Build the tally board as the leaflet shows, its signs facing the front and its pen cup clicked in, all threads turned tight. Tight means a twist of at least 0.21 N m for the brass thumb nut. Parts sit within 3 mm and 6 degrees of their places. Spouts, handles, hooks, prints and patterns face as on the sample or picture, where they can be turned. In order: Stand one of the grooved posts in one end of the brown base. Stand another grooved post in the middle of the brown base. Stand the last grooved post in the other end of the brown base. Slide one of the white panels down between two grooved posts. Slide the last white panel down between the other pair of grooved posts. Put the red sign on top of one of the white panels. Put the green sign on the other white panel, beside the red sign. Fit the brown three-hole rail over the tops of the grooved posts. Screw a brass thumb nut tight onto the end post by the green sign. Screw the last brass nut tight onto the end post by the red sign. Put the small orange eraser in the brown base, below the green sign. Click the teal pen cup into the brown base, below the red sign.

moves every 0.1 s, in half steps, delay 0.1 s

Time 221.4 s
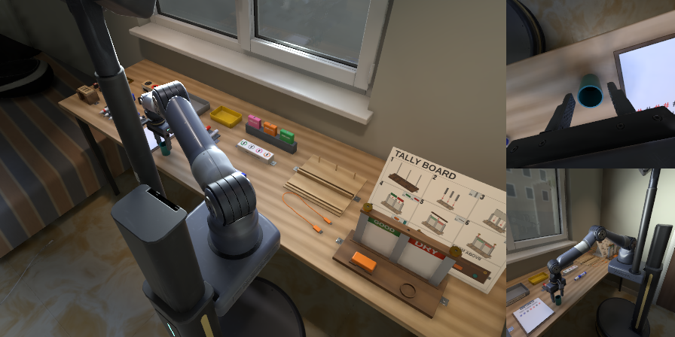C545 R392744530500600500422500562056e431641468

R500510497
hold
R502500499
hold
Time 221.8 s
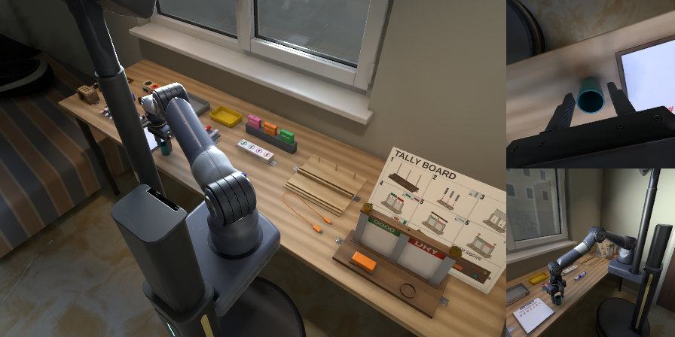C545 R392746530500600500422500562056e431643468

R502498499
R502498499499500498460
R502498499499500498460
R500498497500500500460
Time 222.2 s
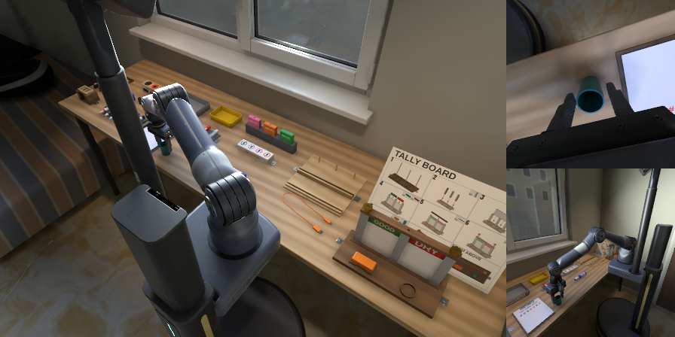C545 R392746531500600500422500562052e431644468

R500498497501500502460
R502498499500500500490
R502498499500500500490
R502498499500500500490
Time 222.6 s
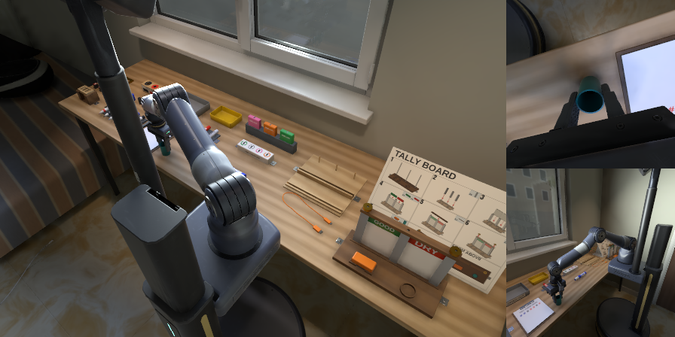C545 R392746531500600500422501562037e431644468

hold
hold
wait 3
R500484497
R502466496
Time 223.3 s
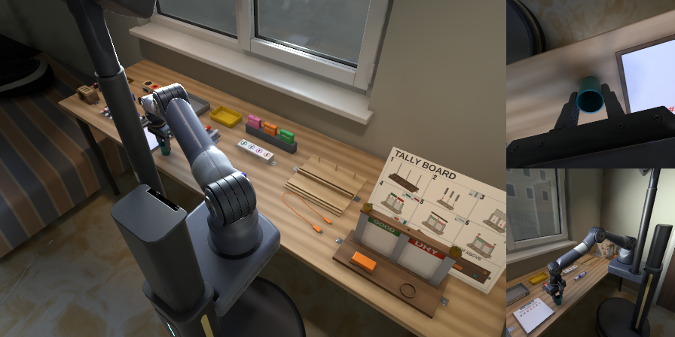C545 R392746531500600499422501562037e431644468

R508446494
R513432490
R522424483
R529424475
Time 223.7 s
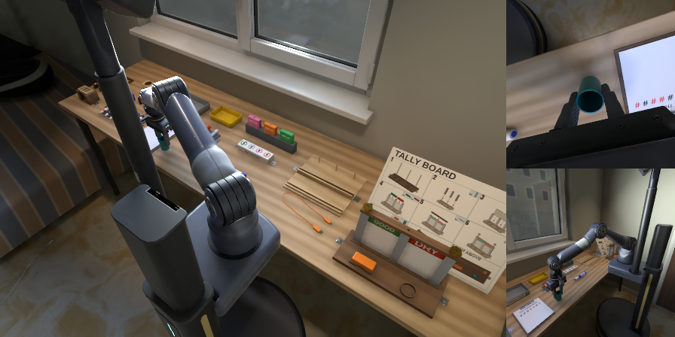C545 R393738530500600500422500562037e432635466

R538430470
R544438465
R552444459
R557448453
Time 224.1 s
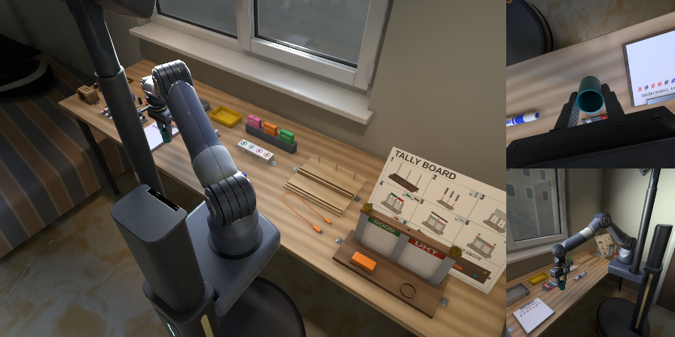C545 R401720524500600500422500562037e438619460

R566452448
R569456446
R571462442
R574466442
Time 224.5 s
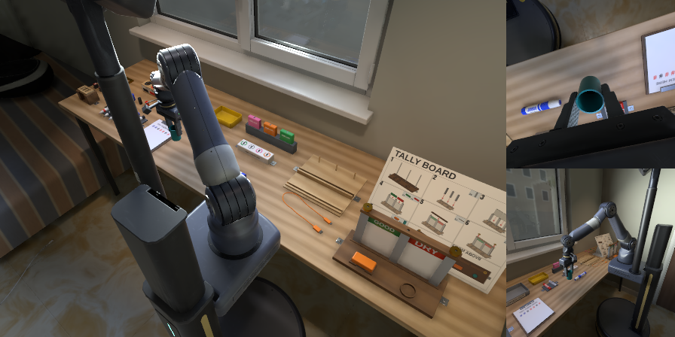C545 R413711514500600500422500562037e447604450

R582468436
R590470430
R594474426
R598478423
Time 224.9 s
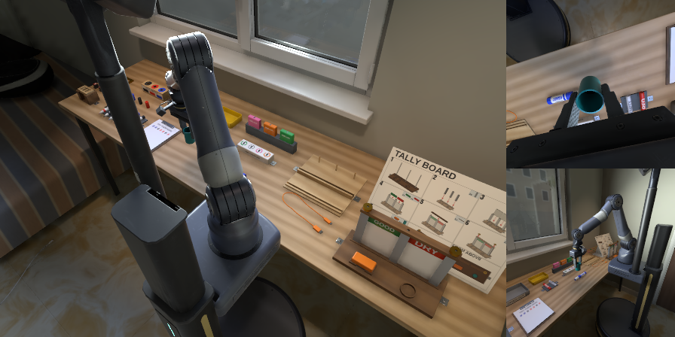C545 R430704501500600500422500562037e458591437

R602480420
R604484419
R604488419
R604490419
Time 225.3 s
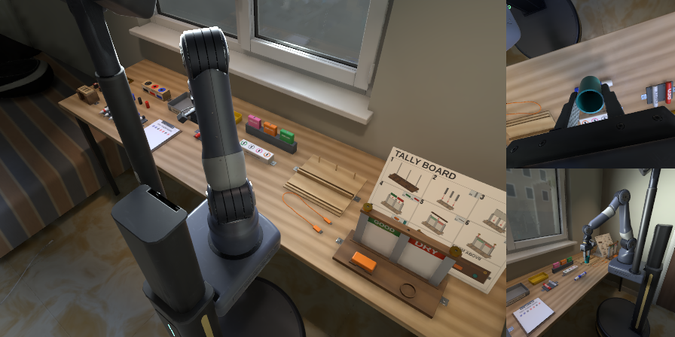C545 R454699482500600500422500562037e469583421

R602492420
R602494420
R602496420
R607496419499502498500
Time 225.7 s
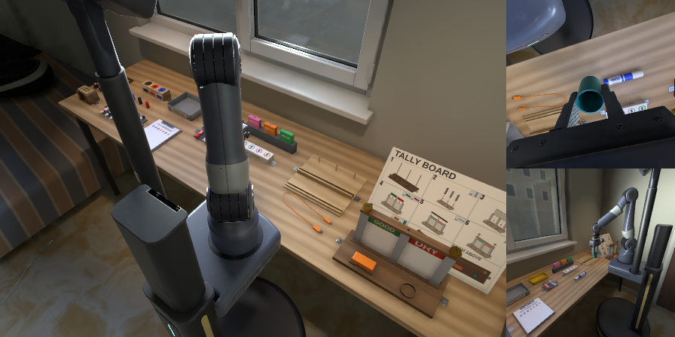C545 R476697465499600500422499562037e476579404

R607498419
R607500419
R605502420
R605502420
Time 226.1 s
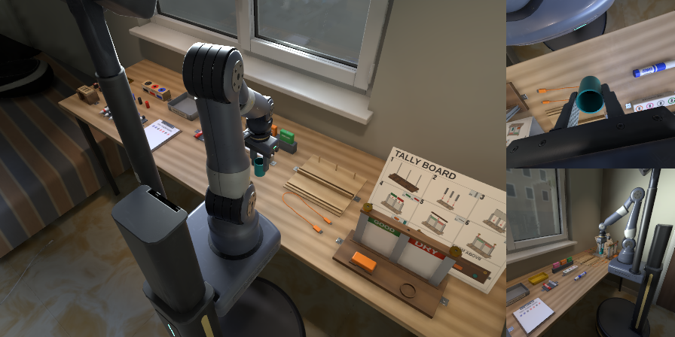C545 R498697447499600500422499563037e475578392

R605502420
R607504419
R608506420
R609506419
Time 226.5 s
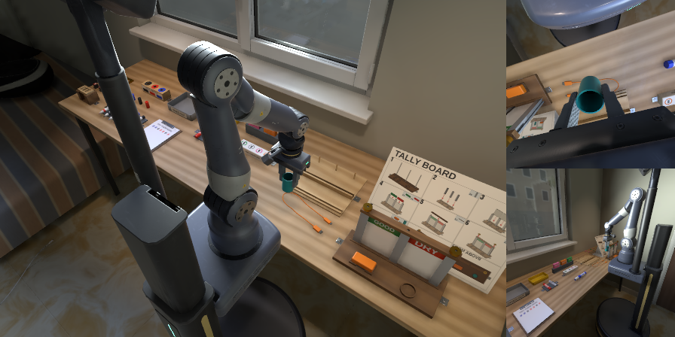C545 R520698429499600501422499563037e475578392

R607508419
R608510418
R607514419
R607516419
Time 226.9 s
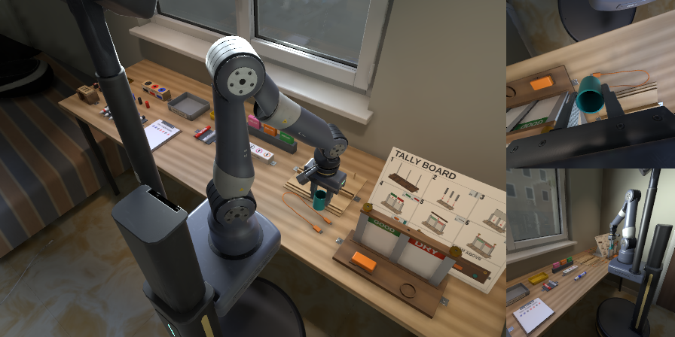C545 R543700412499600501422499563037e487579396

R607518419
R605520420
R605526420
R604530421
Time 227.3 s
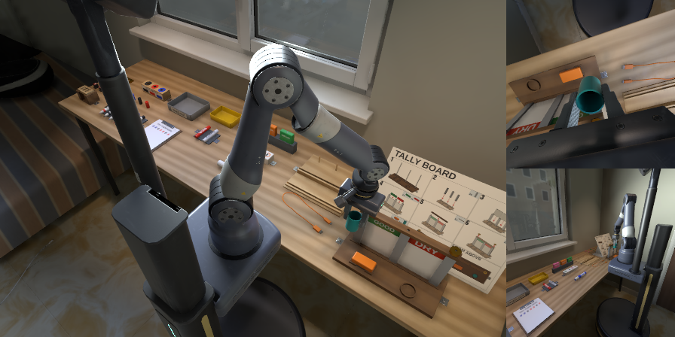C545 R565704395499600501422499563037e507583394

R594534429
R585538433
R578540441
R569542448
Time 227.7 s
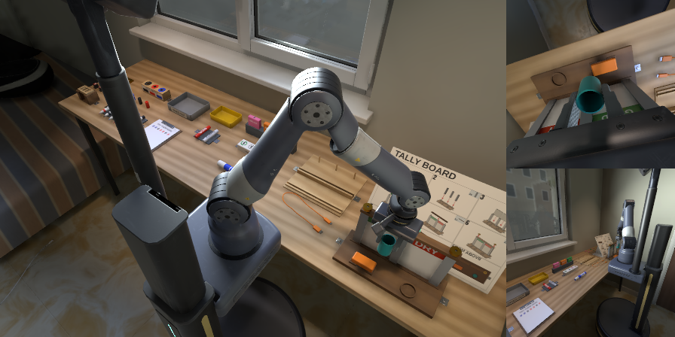C545 R582710381499600500422499563037e525593387

R559546456
R547546463
R528528478
hold
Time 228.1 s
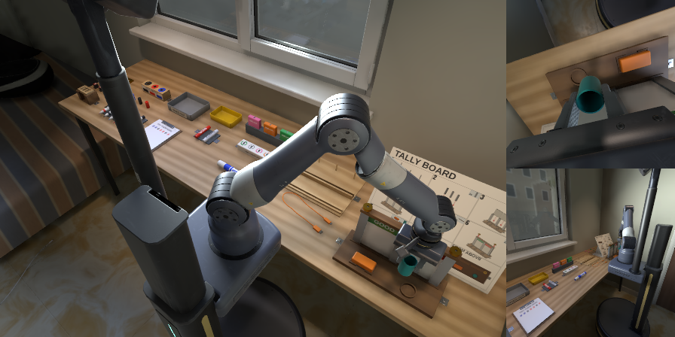C545 R597721369499600500422499563037e537603381

hold
hold
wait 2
R497500502
hold
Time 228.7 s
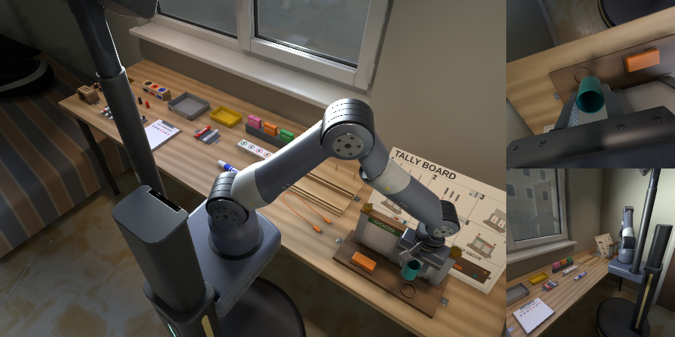C545 R599722368500600500422500563037e539604380

hold
hold
R513524490
R524550481
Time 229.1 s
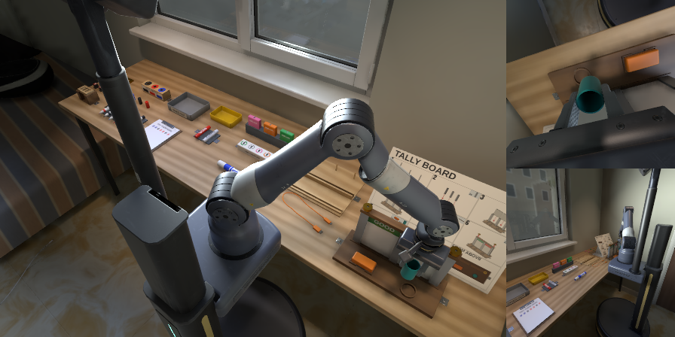C545 R599722368500600500422500563037e539604380

R522558483
R513548490
R503534495
R502522496
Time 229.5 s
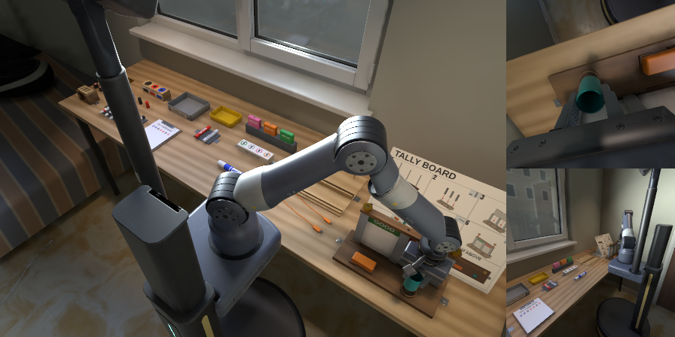C545 R603733365499600500422499563037e546613378

R500512500
R498502501
hold
hold
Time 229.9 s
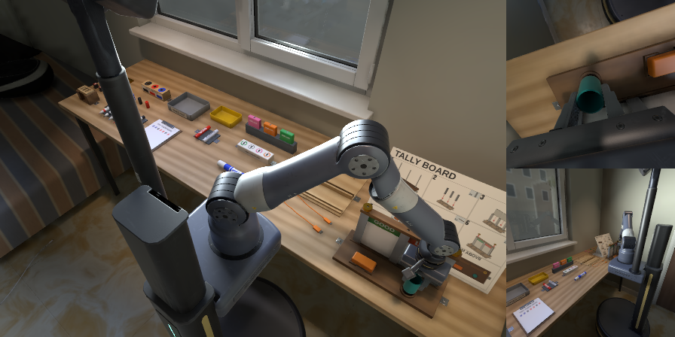C545 R603737365500600500422500563037e547615377

hold
R500502500
R500508503
R500510503
R498510501
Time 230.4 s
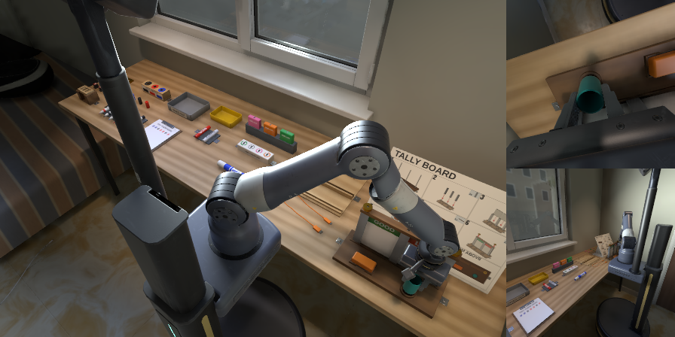C545 R603738365500600500422500563037e548615377

R498510501
R498510501
R498510501
R500510500
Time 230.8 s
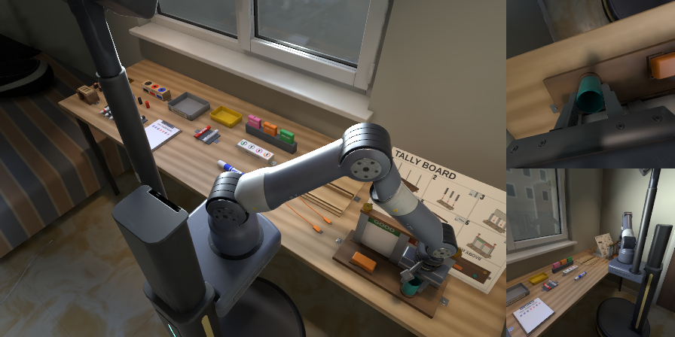C545 R603740365500600500422500563037e549617377

hold
R498502501
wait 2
R498504501
R498510501
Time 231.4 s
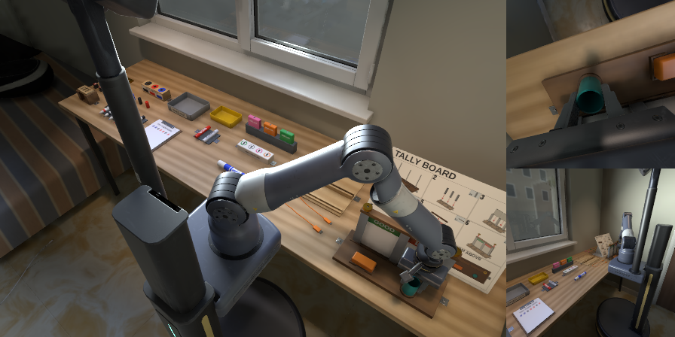C545 R603741365500600500422500563037e549618377

R498514501
R498518501
R497520500
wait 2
R498524501
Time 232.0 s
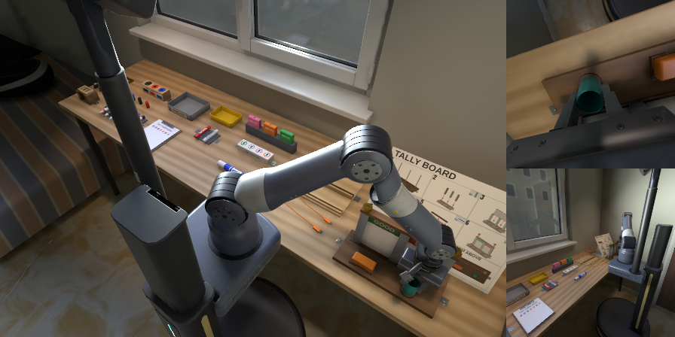C545 R603742365500600500422500563037e550618377

R498528501
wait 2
R497530500
R497534500
R498536501
R498536501
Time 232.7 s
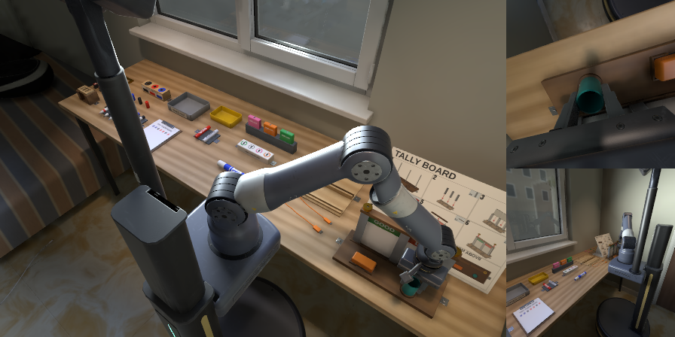C545 R603742365500600500422500563037e550619377

hold
hold
hold
R498520501
R498512501
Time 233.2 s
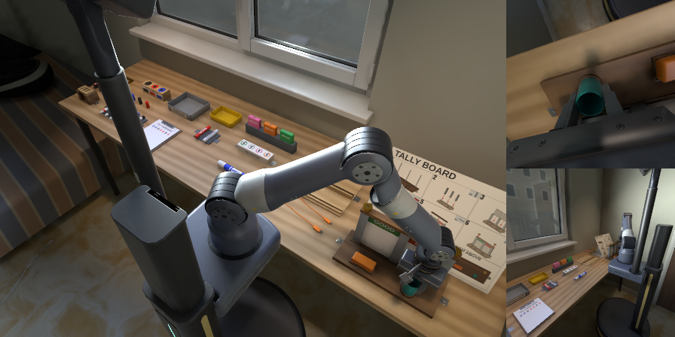C545 R603743365500600500422500563037e550619377

R498504501
R498498501
R498496501
hold
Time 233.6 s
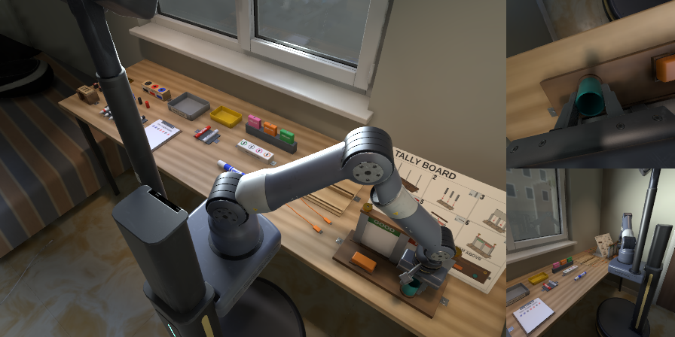C545 R603743365500600500422500563037e550619377

hold
R498498501
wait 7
R498498501500500500516
hold
hold
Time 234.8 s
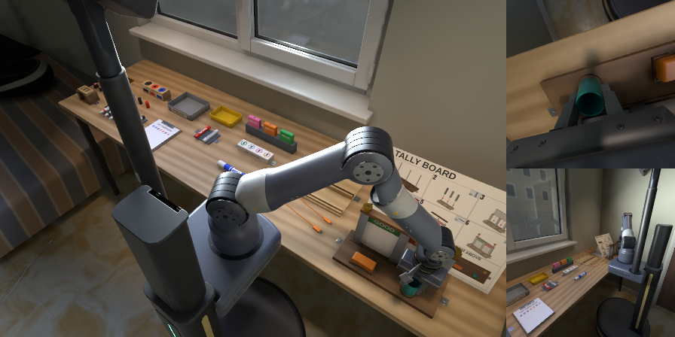C545 R603743365500600500422500563037e550619377

hold
hold
hold
R497486500
R497468500
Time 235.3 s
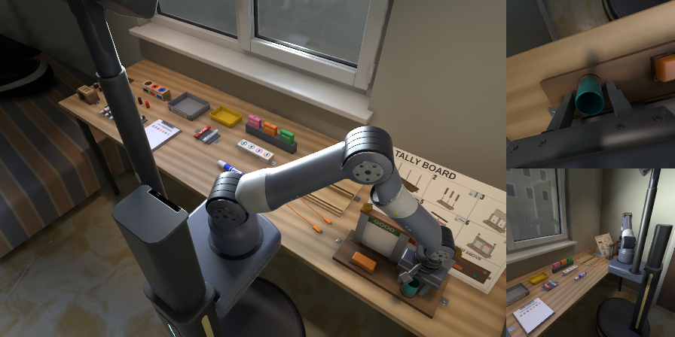C545 R603743365500600500422500563053e550619377

R497442500
R496422498
R490408490
R482408481
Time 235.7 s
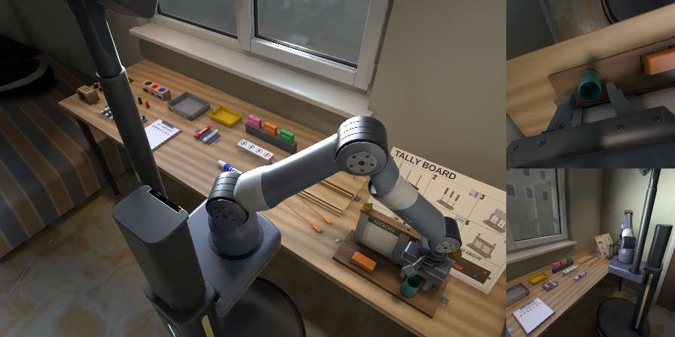C545 R603731365500600500422500563053e545612378

R476414473
R475426471
R479442476
R484454482
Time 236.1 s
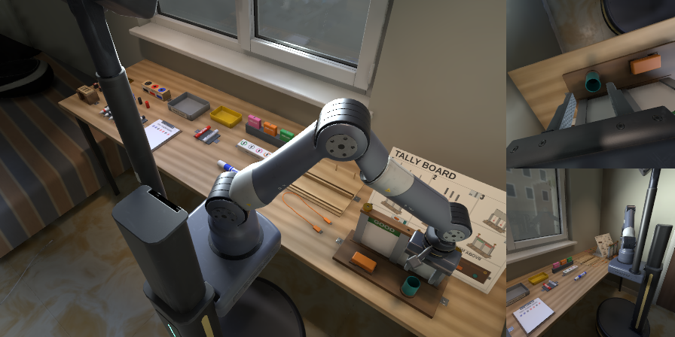C545 R599715360500600500422500563053e534601377

R487470487
R493482491
hold
hold
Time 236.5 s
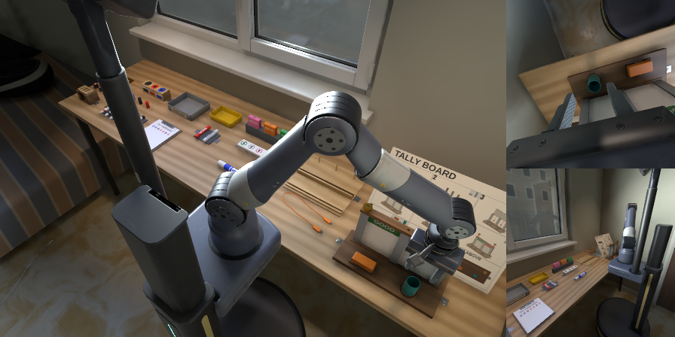C545 R596706356500600500422500563053e530598377

R498500501
R498498501
hold
hold
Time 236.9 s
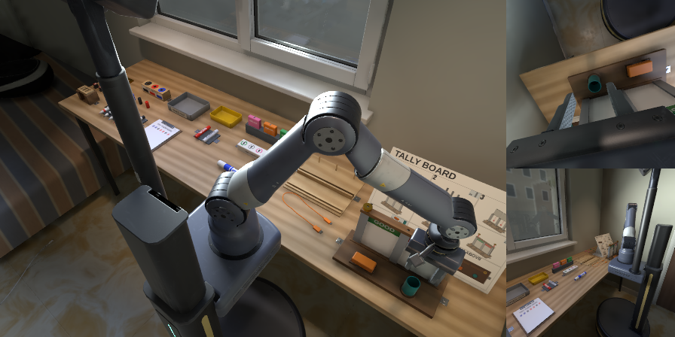C545 R596705356500600500422500563053e530597377

hold
hold
hold
hold
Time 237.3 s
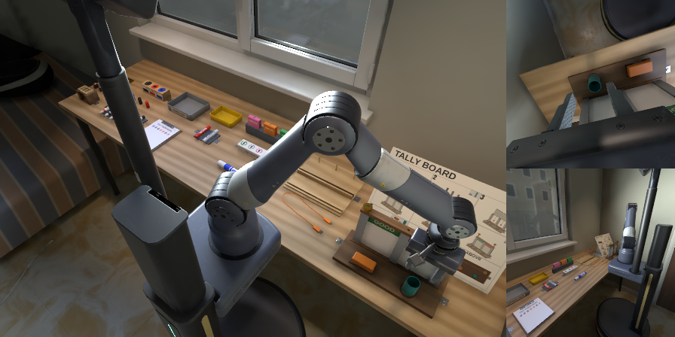C545 R596705356500600500422500563053e530597377

done
